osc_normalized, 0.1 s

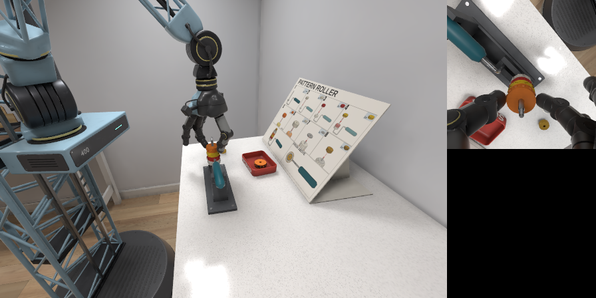R 568 -2 116, 0 0 -100, -81 58 0, 42, tips 0 -34 176, 30 94 176, 0 31 178, -30 96 176. Base. Camera 649 -580 404, -7 88 -47, 100 5 -6

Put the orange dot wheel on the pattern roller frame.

[0.001, 0.000, 0.004, 0.000, 0.000, 0.000, 0.43, 0.000, -0.008, 0.001, 0.000, 0.000, 0.000, 0.000, 0.011, 0.002, 0.000, 0.000, 0.000, 0.000, 0.000, 0.000]
